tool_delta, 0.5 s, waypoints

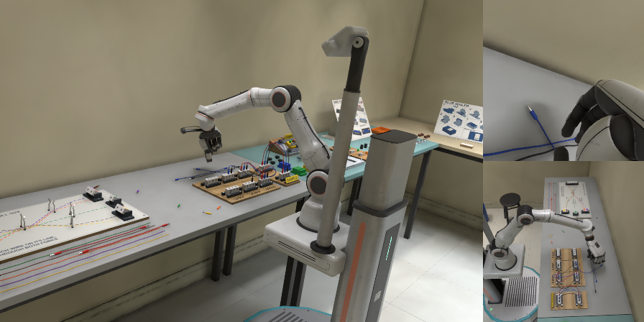R -75 715 2170, 26 96 4, -14 0 99, 6, tips 24 47 155, 25 87 157, 9 61 105, -14 57 94, -31 56 84. Base. Camera 785, 4 31 95, 99 -12 0

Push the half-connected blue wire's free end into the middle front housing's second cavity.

R520534514502536520501t500500500i500500500m500501500r500501499l500500500 B500500500
